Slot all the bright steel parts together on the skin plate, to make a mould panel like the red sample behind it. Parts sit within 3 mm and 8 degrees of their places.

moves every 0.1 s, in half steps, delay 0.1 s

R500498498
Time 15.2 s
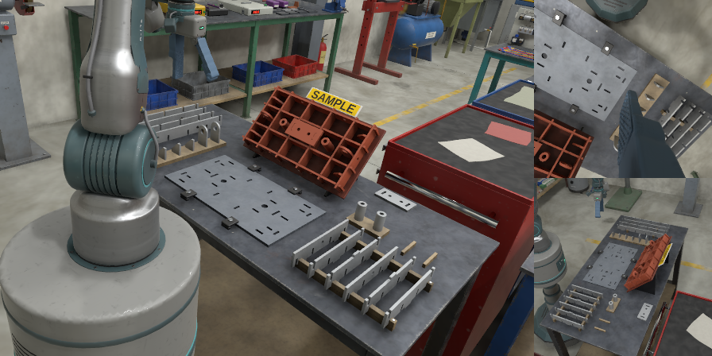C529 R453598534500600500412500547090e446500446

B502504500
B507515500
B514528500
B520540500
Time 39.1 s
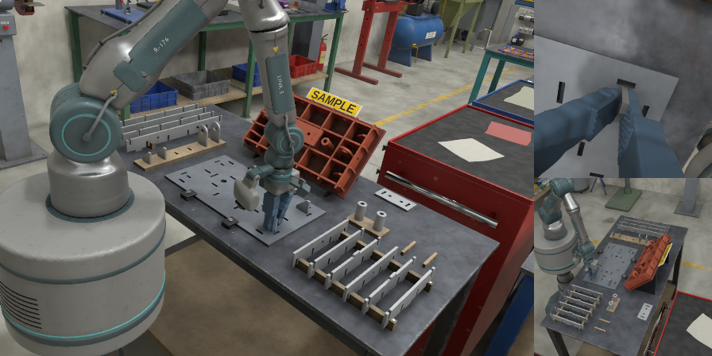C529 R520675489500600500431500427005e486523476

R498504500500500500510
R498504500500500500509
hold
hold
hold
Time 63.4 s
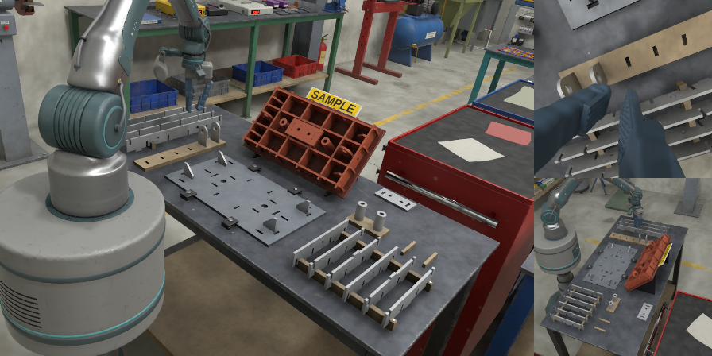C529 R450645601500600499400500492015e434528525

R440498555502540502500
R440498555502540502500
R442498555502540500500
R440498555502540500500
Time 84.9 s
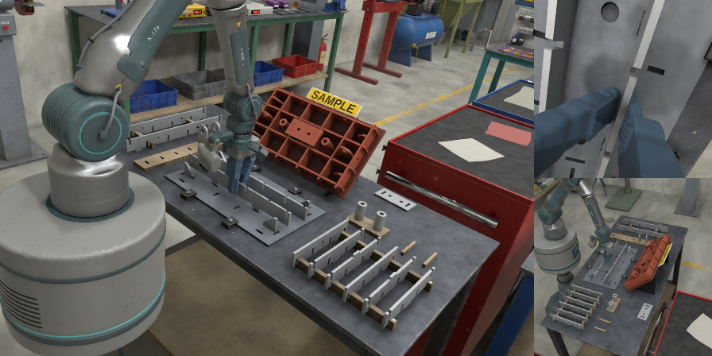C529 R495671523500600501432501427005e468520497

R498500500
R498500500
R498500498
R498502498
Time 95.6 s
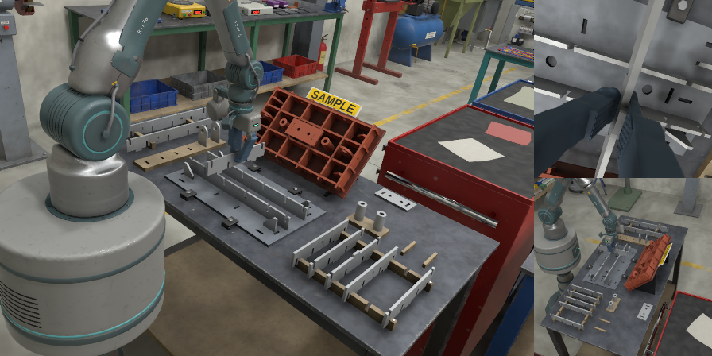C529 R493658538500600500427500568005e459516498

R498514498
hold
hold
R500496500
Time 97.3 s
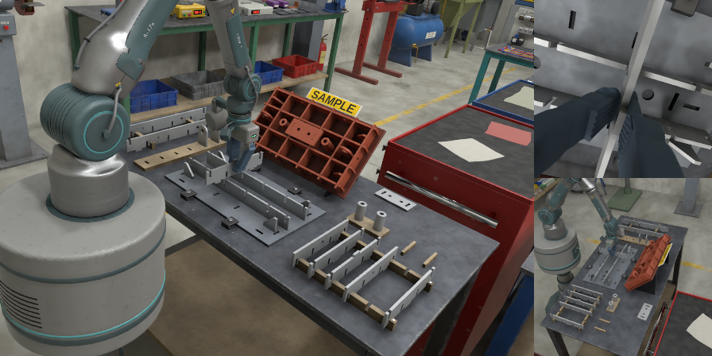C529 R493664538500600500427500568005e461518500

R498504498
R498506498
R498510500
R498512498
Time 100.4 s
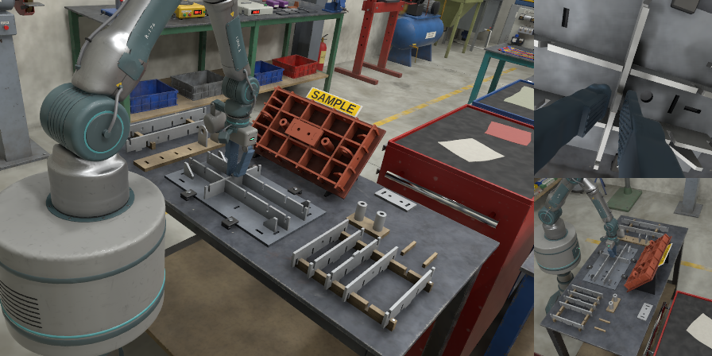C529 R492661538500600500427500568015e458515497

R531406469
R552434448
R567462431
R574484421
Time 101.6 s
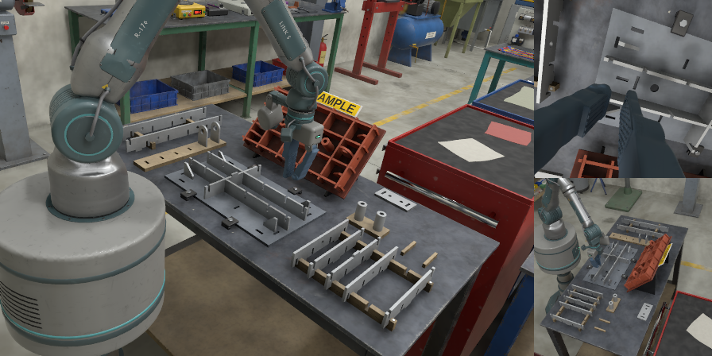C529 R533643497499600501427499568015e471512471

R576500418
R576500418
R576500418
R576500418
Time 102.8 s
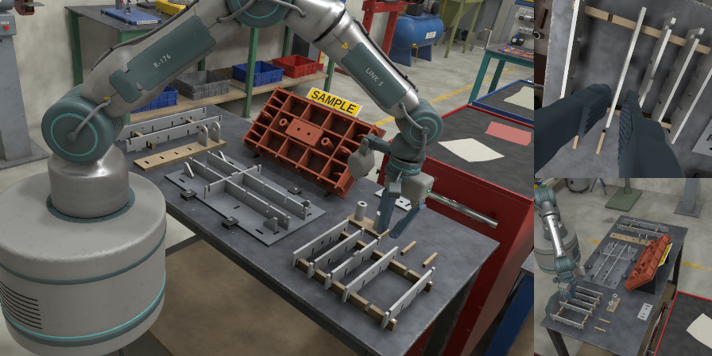C529 R582643446499600500427499568015e500534448

R557536437
R538558456
R521572475
R508570490
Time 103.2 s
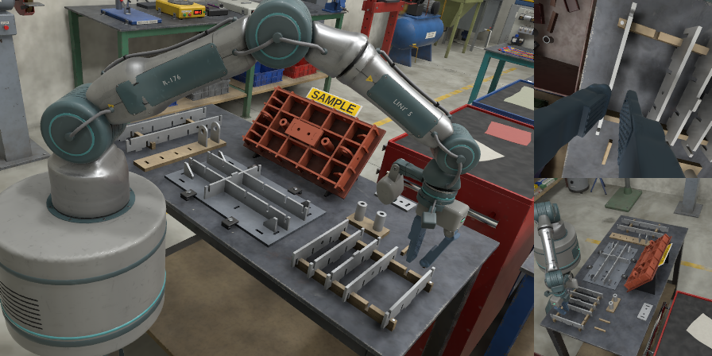C529 R593653434499600500427499568015e509548443

R500556496
R498530500
R496510500
hold
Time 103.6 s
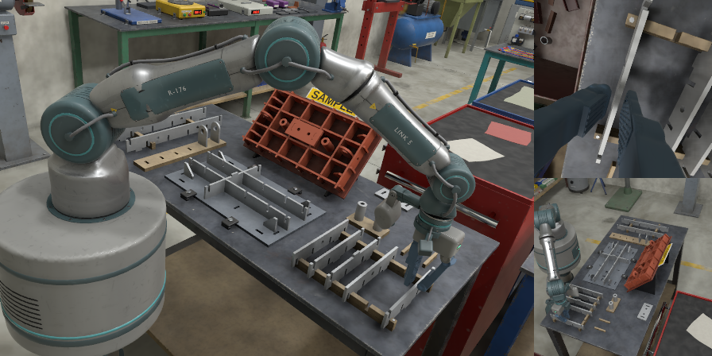C529 R594663433500600500427500568015e511552443

hold
hold
R496508500
R496522498
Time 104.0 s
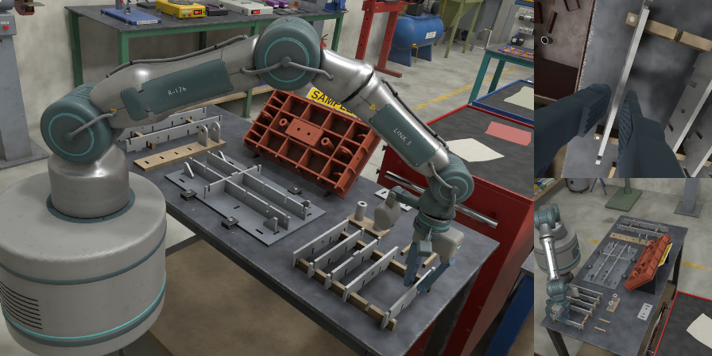C529 R594664433500600500427500568015e511552443

R496534498
R498538498
R498534498
R500526498
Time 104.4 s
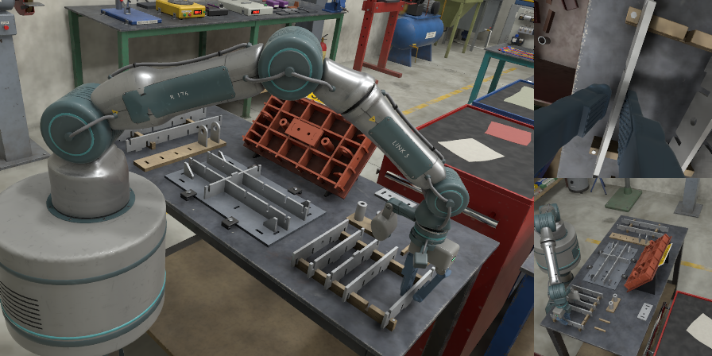C529 R594672433500600500427500568015e513557442

R500512498
R498502498
hold
R496496500500498500485
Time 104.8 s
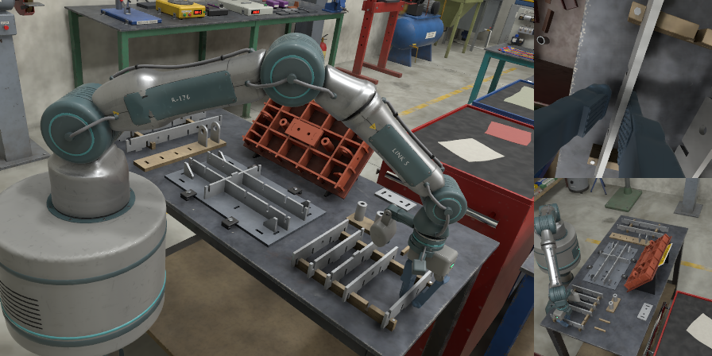C529 R594674433500600500427500568015e514558442

hold
hold
hold
hold
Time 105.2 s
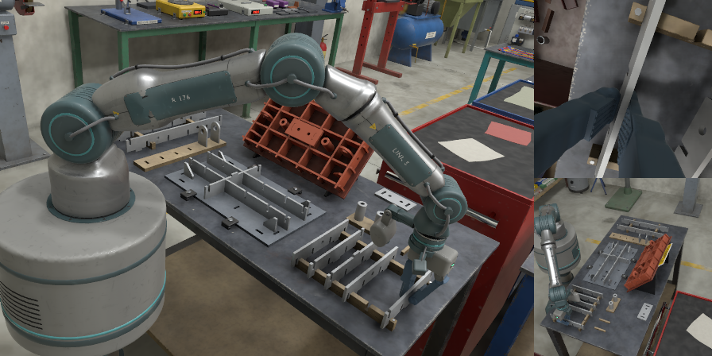C529 R594674433500600500427500568005e514558442

hold
R496480500
R496458500
R494428502
R486406505
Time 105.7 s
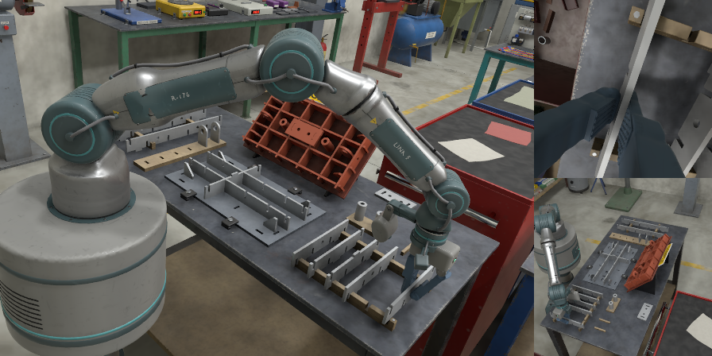C529 R594667433500600500426500568005e512554442

R467404514
R439418527
R416448538
R402472547
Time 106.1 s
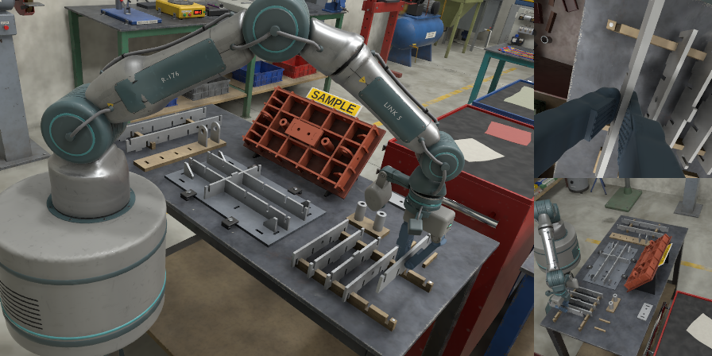C529 R583651438501600500426501568005e501536446

R396490549
R396494551
R398494557
R403494563
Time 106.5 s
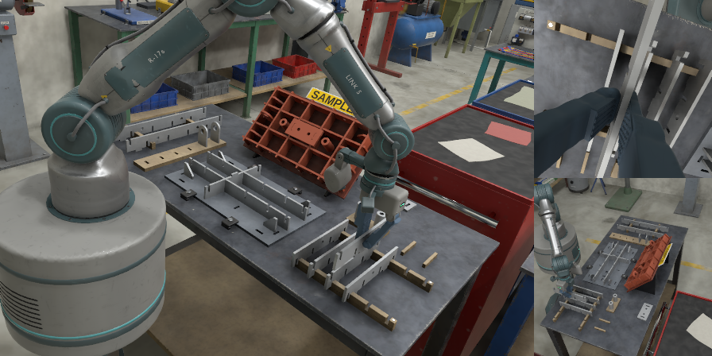C529 R561651450501600500426501568005e490523451

R411494570
R417494578
R426494585
R432496591
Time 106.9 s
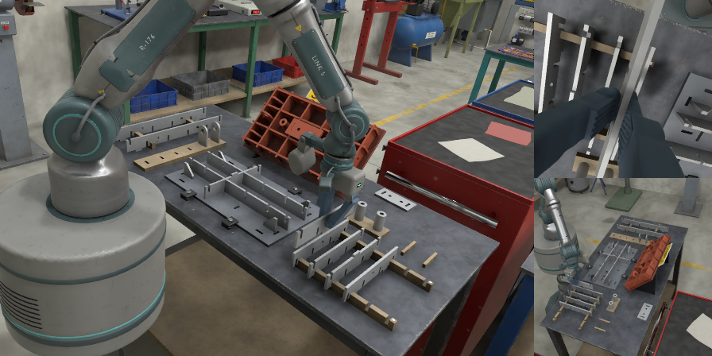C529 R544650466501600499426501568005e480516459

R440496597502502500500
R447496601
R451494602
R455496604
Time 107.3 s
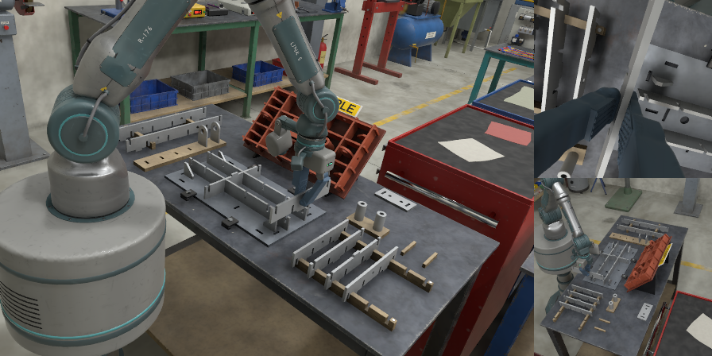C529 R533650487501600499427501569005e474513469

R457502602
R460514596
R469536571
R480552543
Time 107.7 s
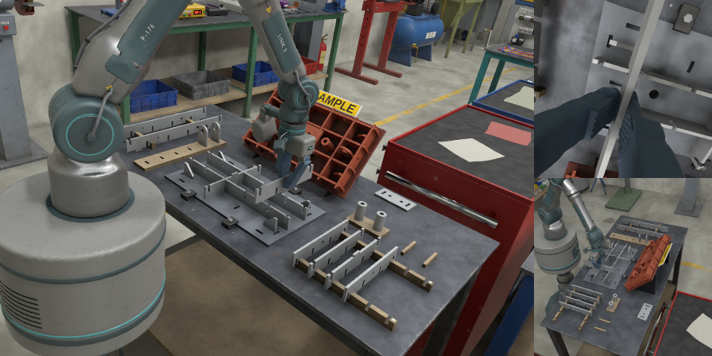C529 R525655506501600499427501568005e473515480

R491548518502500502500
R496532506
R498512500
hold
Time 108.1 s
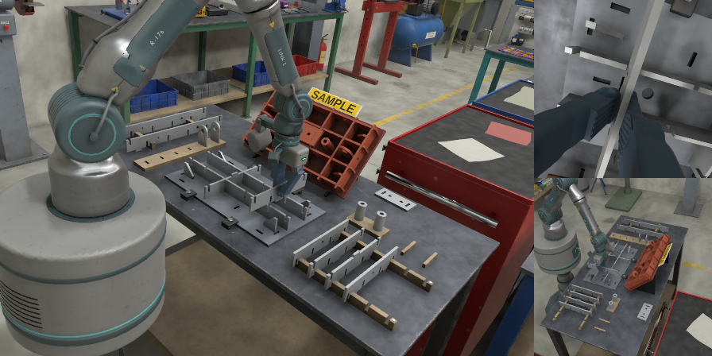C529 R524663509500600500427500568005e478520483

R498496500
hold
R498496500
hold
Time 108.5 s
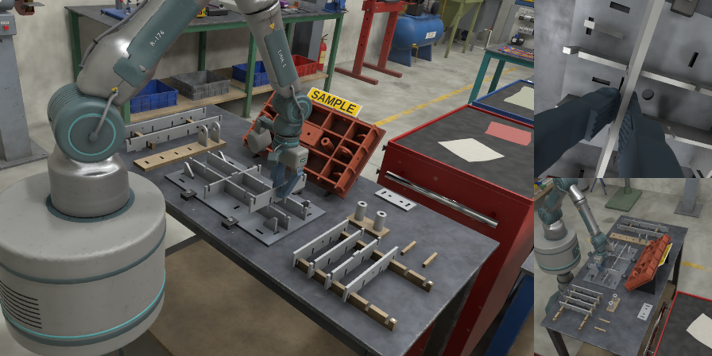C529 R524663509500600500427500568005e478520484

hold
R498496500
R498498500
R498500500
R496500500
R496500500
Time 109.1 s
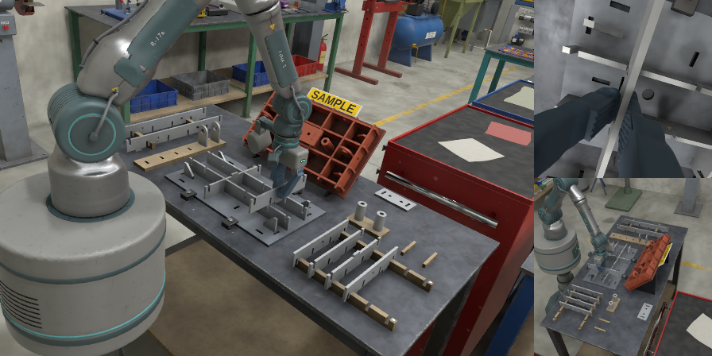C529 R524664509500600500427500568005e478520484

R496502500
R498506498
R498510498
R498512498
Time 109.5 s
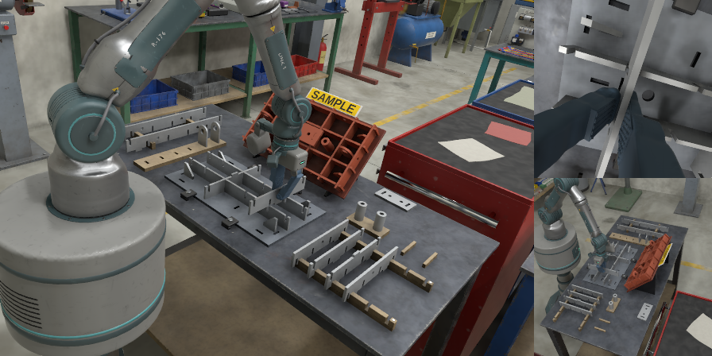C529 R524666509500600500427500568005e479521485

R498512500
R498512500
R496512500
R496512498
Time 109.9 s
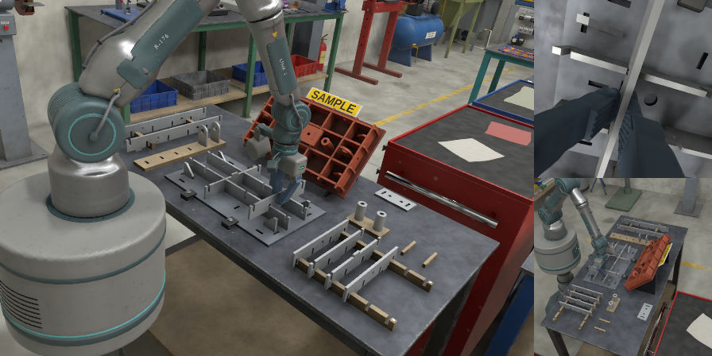C529 R524669509500600500427500568005e482524486

R498512498
R498512500
R498510500
R498510498
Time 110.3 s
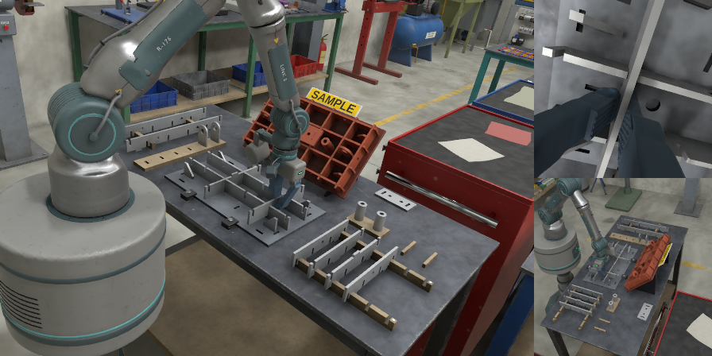C529 R524673509500600500427500568005e484526487

R498510498
hold
hold
R498502500500500500510
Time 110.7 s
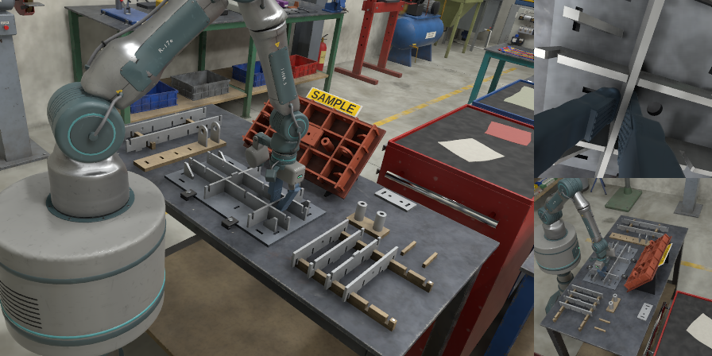C529 R524675509500600500427500568005e484527488

R498502500500500500509
hold
hold
R496500498
hold
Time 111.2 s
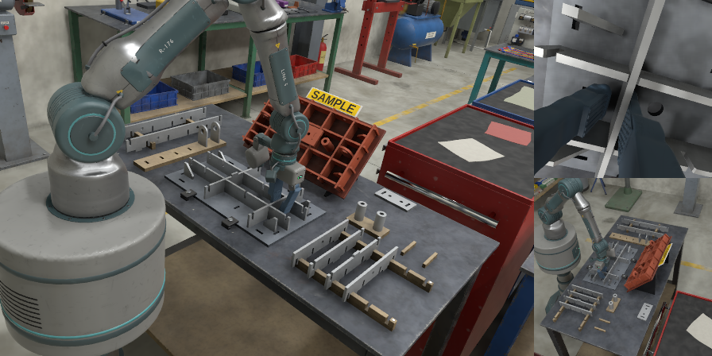C529 R524675509500600500427500568015e485527488

hold
hold
R496490502
R492480504
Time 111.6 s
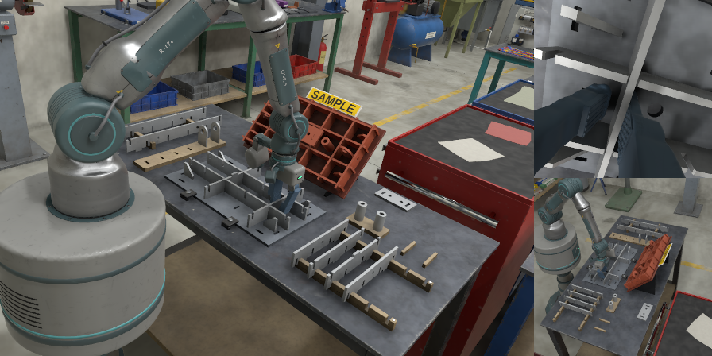C529 R524675509500600500427500568015e484527488

R494460502
R496442500
R500420498
R504404494
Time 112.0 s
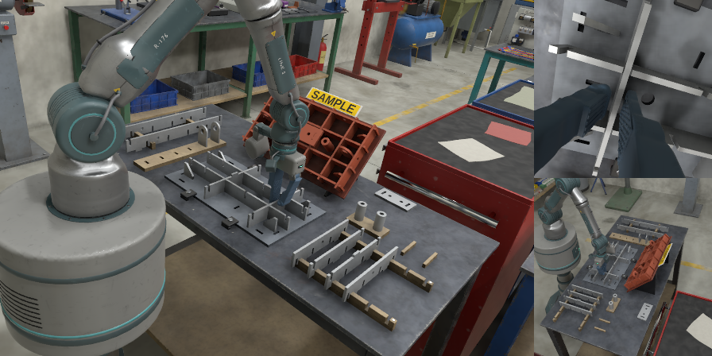C529 R523664510500600500427500568015e478520484

R517404477
R532418458
R551446438
R563472425
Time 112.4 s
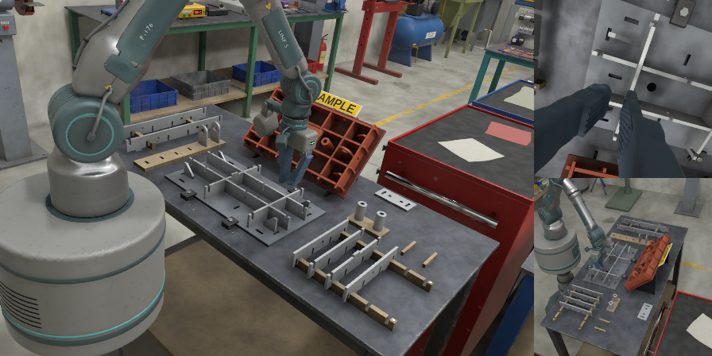C529 R530647502500600501427500568015e472513475

R566492419
R566498419
R564498419
R564498419
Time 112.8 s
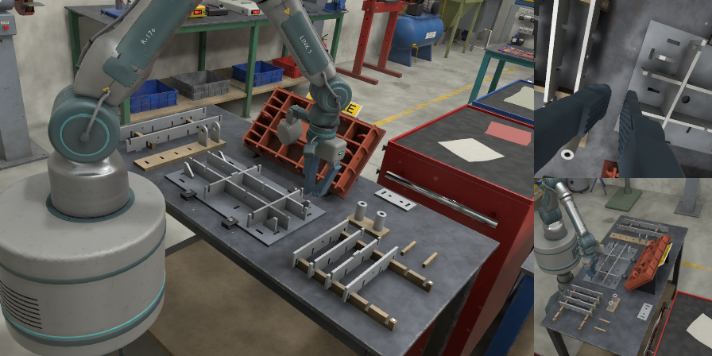C529 R544646485499600501427499568015e479516467

R566500417
R566500419
R564506421
R561516425
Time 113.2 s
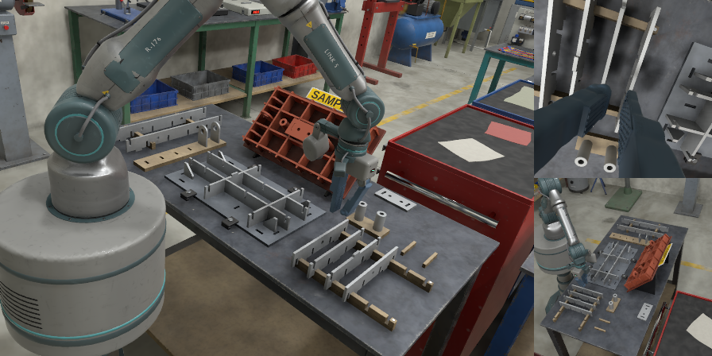C529 R559647468499600501427499568015e487521460

R549538440
R532556456
R515560477
R504550492
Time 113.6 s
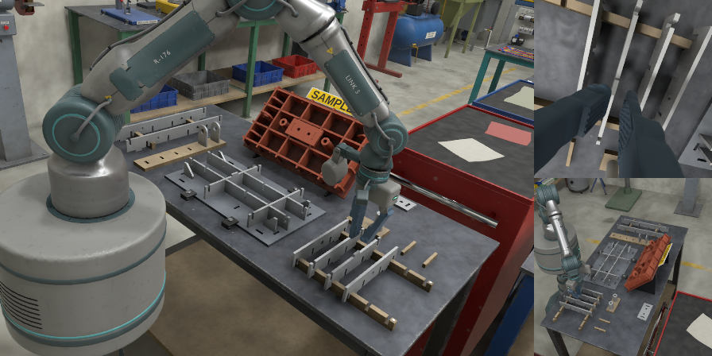C529 R567657458499600500427499568015e496530455

R498528498
R498508500500498498500
hold
R496498500500500498500
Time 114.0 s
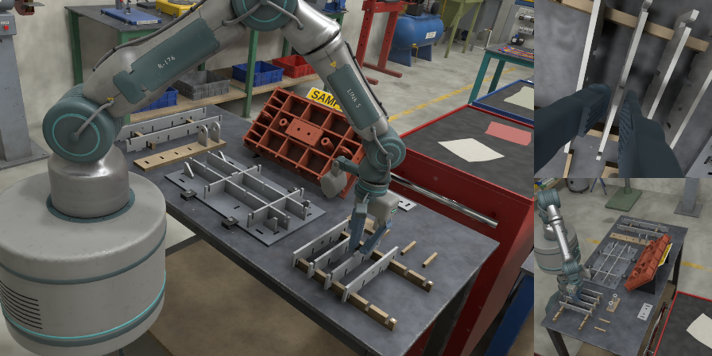C529 R567661458500600500426500568015e498532455

hold
hold
R498510498
R500526498500502500500
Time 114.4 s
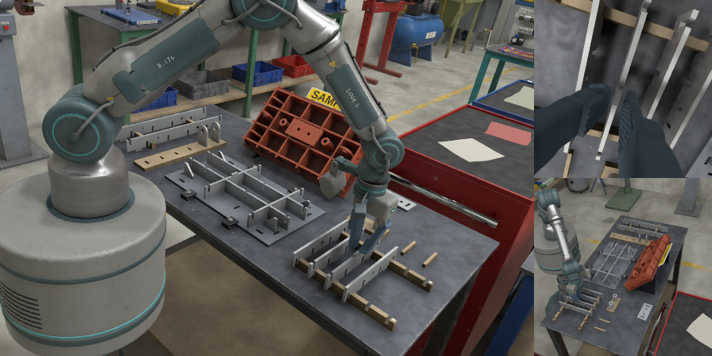C529 R567662458500600500427500568015e498532455

R498540498
R498544500
R498540498
R500530498
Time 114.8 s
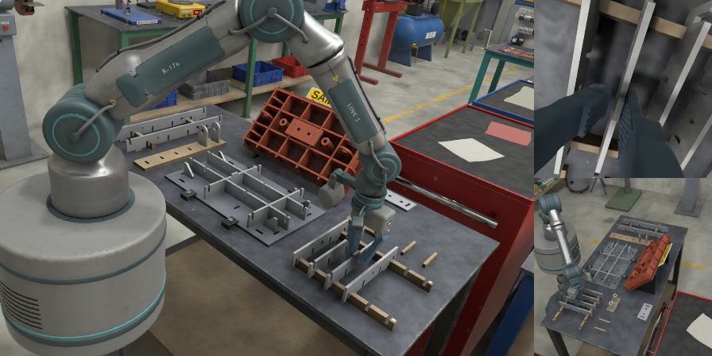C529 R568671458500600500427500569015e503538456

R498516498
hold
hold
R498496500500500500485
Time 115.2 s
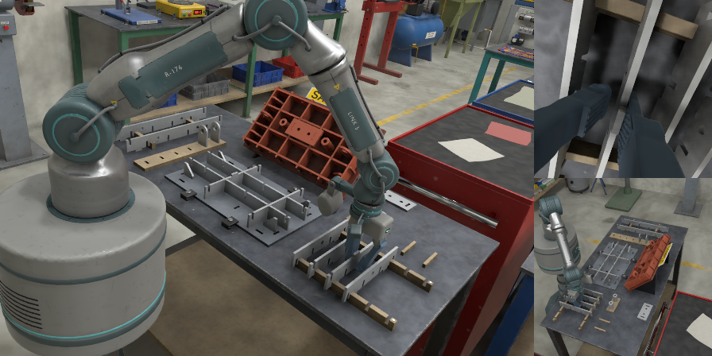C529 R568674458500600500427500569015e504539456

hold
R498498498
hold
hold
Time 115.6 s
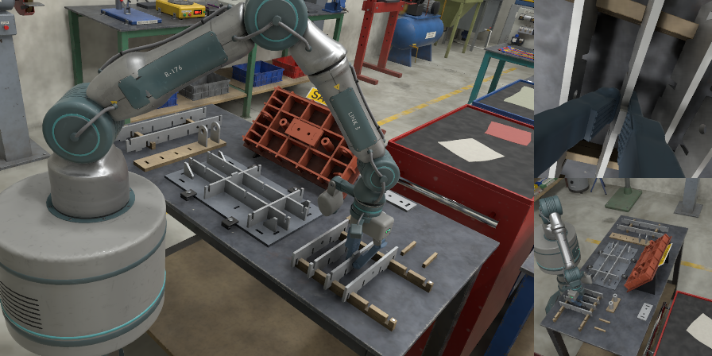C529 R568674458500600500427500569005e504539456

hold
R496482498
R496462500
R498434502
R494414506
R479408521
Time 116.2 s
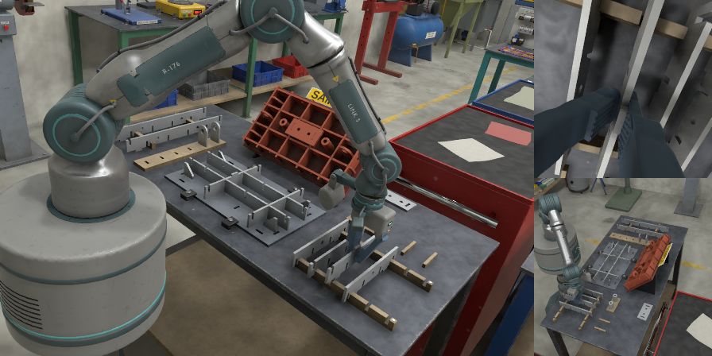C529 R568665458500600500427500569005e499532456

R462416538
R445442559
R433468571
R427486577
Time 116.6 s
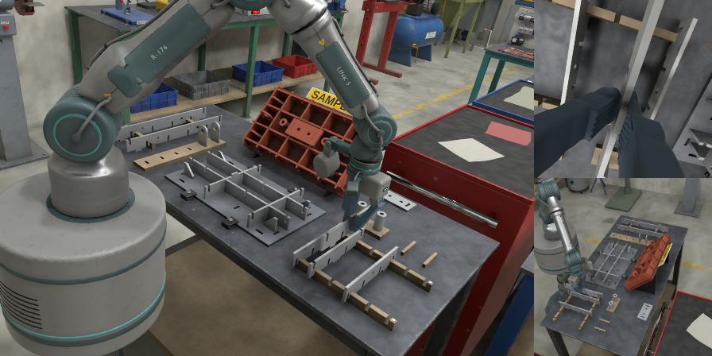C529 R559651468500600500427500569005e488522461

R426492579
R426494579
R425496577
R425496577
